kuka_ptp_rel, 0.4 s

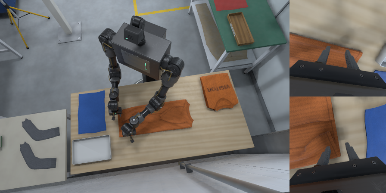R joints 11 -3 -30 95 1 -95 -10, 473 -63 76, 18 5 -98, 62 -78 8, 48. L joints 25 -4 -22 75 6 -96 53, 563 132 72, 8 6 -99, 61 -79 0, 48. Torso joints 844. Base. Camera 616 380 1590, -26 -19 -95, -47 88 -5

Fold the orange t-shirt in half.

R: PTP_REL {A1 -1.76, A2 -0.49, A3 -0.28, A4 0.17, A5 0.66, A6 -2.06, A7 1.15}
R: GRIP(50.9)
L: PTP_REL {A1 3.05, A2 -3.67, A3 1.40, A4 -8.29, A5 -0.46, A6 2.73, A7 -0.81}
L: GRIP(50.8)
